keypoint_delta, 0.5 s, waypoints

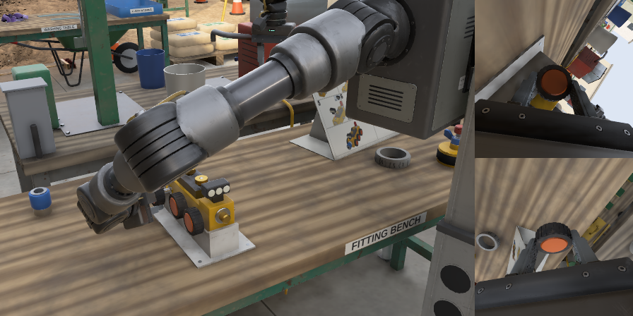R 94 350 1324, 0 100 0, -96 0 29, 55. L -199 551 984, 29 35 89, -25 -87 43, 54. Base. Camera 1448, -1 42 91, 100 1 0

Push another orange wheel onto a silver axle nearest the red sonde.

R500500500491499503509499497 L504499504506509495501491503 B500500500
